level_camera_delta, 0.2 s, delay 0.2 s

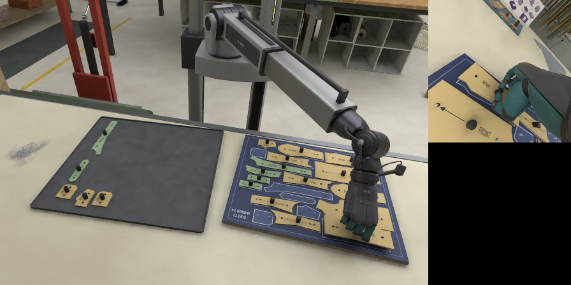R 391 653 467, 0 100 2, -22 2 -98, 0, tips 18 36 104, 20 59 104, 7 32 73, -8 29 66, -17 31 58. Base. Camera 685, 2 62 78, 100 -4 0

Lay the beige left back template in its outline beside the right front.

R499503501503497500501t500502498i501496498m500500501r500500498l501500502 B500500500
